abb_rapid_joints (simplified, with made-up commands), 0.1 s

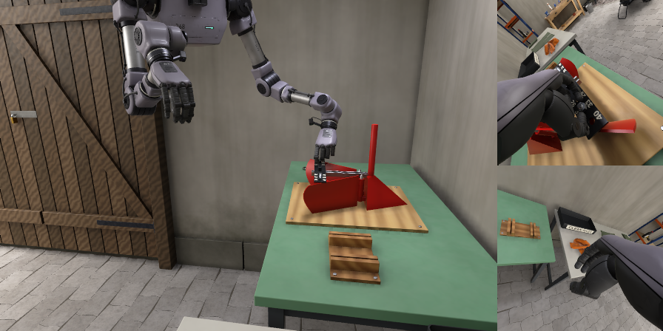R joints 8 5 124 5 -94 3, 474 -290 395, 0 0 -100, 100 0 0, 27, tips 15 26 125, 22 68 126, 5 68 125, -13 68 121, -33 69 109. L joints 1 24 81 59 -69 -73, 402 350 127, -2 1 -100, -49 87 1, 11, tips 15 -28 109, 23 -65 110, 5 -44 70, -11 -40 62, -27 -37 57. Torso joints 732. Base. Camera 1238 -678 516, -75 59 -29, 62 78 -3
T_ROB_R: MoveAbsJ [7.7,5.5,123.7,4.6,-94.4,3.0], v10, fine, tool0;
T_ROB_R: g_MoveTo 27.0;
T_ROB_R: Set_thumb [14.6,25.8,124.7];
T_ROB_R: Set_index [22.3,67.6,125.6];
T_ROB_R: Set_middle [5.0,67.9,125.5];
T_ROB_R: Set_ring [-12.7,68.4,121.4];
T_ROB_R: Set_little [-32.6,68.5,108.9];
T_ROB_L: MoveAbsJ [0.7,23.9,80.6,59.2,-69.1,-73.3], v10, fine, tool0;
T_ROB_L: g_MoveTo 11.4;
T_ROB_L: Set_thumb [15.2,-28.2,108.6];
T_ROB_L: Set_index [22.5,-65.2,109.8];
T_ROB_L: Set_middle [5.0,-44.1,70.0];
T_ROB_L: Set_ring [-11.4,-39.8,62.3];
T_ROB_L: Set_little [-27.0,-37.3,56.7];
Set_torso [732.5];
Set_base [0.0,0.0,0.0];

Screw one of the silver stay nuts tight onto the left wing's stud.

T_ROB_R: MoveAbsJ [7.7,5.4,123.7,4.5,-94.4,2.9], v10, fine, tool0;
T_ROB_R: g_MoveTo 27.4;
T_ROB_R: Set_thumb [14.8,25.8,124.7];
T_ROB_R: Set_index [22.6,68.2,125.6];
T_ROB_R: Set_ring [-13.0,68.6,121.9];
T_ROB_R: Set_little [-32.8,68.1,108.9];
T_ROB_L: MoveAbsJ [-8.1,21.8,89.5,46.5,-52.1,-43.4], v600, fine, tool0;
T_ROB_L: g_MoveTo 11.3;
T_ROB_L: Set_thumb [14.8,-27.7,108.2];
T_ROB_L: Set_index [22.1,-64.9,109.8];
T_ROB_L: Set_middle [5.0,-43.9,73.3];
T_ROB_L: Set_ring [-11.4,-40.1,65.2];
T_ROB_L: Set_little [-27.0,-37.5,58.4];
Set_base [0.1,0.0,0.0];
